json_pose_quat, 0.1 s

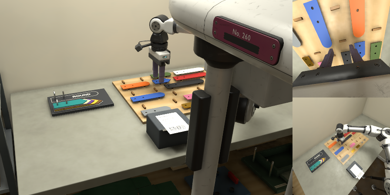R 791 -53 78, -1 0 -100, 100 -2 -1, 50. Base. Camera -343 493 620, 82 -35 -45, -39 -92 1
{"arm": {"position": [0.791, -0.053, 0.078], "rotation": [0.002, -0.714, -0.701, 0.002], "gripper": 0.050}, "base": [0.000, 0.000, 0.000]}

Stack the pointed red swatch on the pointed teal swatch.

{"arm": {"position": [0.791, -0.111, 0.078], "rotation": [0.001, -0.714, -0.700, 0.004]}}
